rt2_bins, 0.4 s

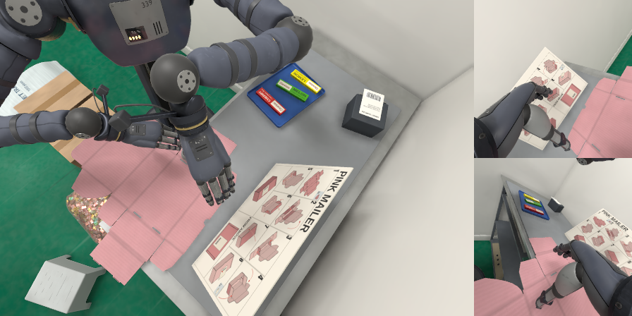R 361 -79 939, 3 23 -97, 36 90 22, 96, tips 15 -12 123, 21 106 124, 4 106 125, -13 107 122, -28 104 102. L 575 -24 1122, 0 0 -100, -100 0 0, 96, tips 15 12 123, 21 -106 124, 4 -106 125, -13 -107 122, -28 -104 102. Camera 716 -47 1617, -28 21 -94, 44 90 7

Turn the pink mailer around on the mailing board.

0 90 158 141 131 118 194 0 128 128 128 128 128 128 128 128 128 128 128 128 128 128 128 128 128 128 128 128 128 0 128 128 128 128 128 128 128 128 128 128 128 128 128 128 128
